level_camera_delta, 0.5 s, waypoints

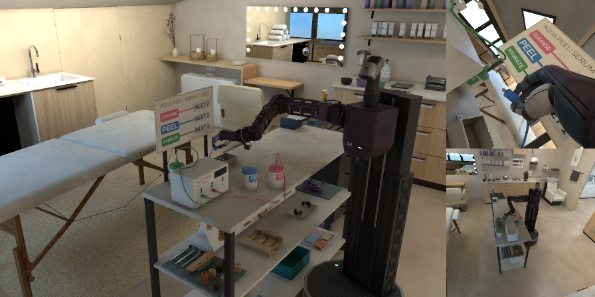R -37 690 1855, -63 74 24, -78 -62 -12, 8, tips 13 31 103, 20 53 105, 5 51 104, -9 35 47, -18 35 43. Base. Camera 1713, 0 35 94, 100 0 0

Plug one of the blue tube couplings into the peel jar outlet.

R500500500500500500492t502514495i498491497m500494497r500499501l500500500 B500500500
